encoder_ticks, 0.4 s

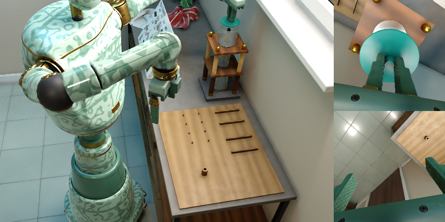R joints 132 35 -106 93 -99 119 -165, 430 -180 577, 1 0 -100, 0 100 0, 110. L joints 107 73 -94 59 132 -125 78, 416 632 442, 1 0 -100, -76 65 0, 17. Torso joints 489. Base. Camera 726 -887 1314, -27 66 -70, 92 40 3
3548,2450,842,3111,927,3400,170,110,3260,2881,977,2719,3550,630,2940,17,489,0,0,2048

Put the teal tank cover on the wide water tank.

3548,2450,842,3111,927,3400,170,110,3244,2885,978,2725,3539,656,2927,8,489,0,0,2048
